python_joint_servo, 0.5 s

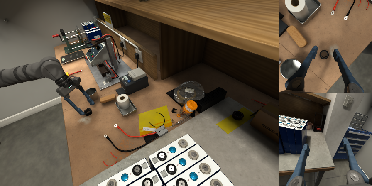R joints -44 19 66 122 -87 49 -89, 306 -609 1008, 99 -5 -14, 1 -92 39, 124. L joints -52 51 40 137 -135 90 -55, 280 400 848, 27 -27 -93, -71 -70 0, 60. Camera 471 -176 1359, 14 73 -67, 95 -30 -13
right.servo_j([-0.772, 0.326, 1.152, 2.124, -1.521, 0.848, -1.553])
right.gripper.move(0.124)
left.servo_j([-0.902, 0.893, 0.700, 2.393, -2.352, 1.567, -0.965])
left.gripper.move(0.060)

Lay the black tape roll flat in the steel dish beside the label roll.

right.servo_j([-0.773, 0.326, 1.152, 2.124, -1.522, 0.847, -1.552])
left.servo_j([-0.913, 0.858, 0.642, 2.344, -2.375, 1.503, -1.004])
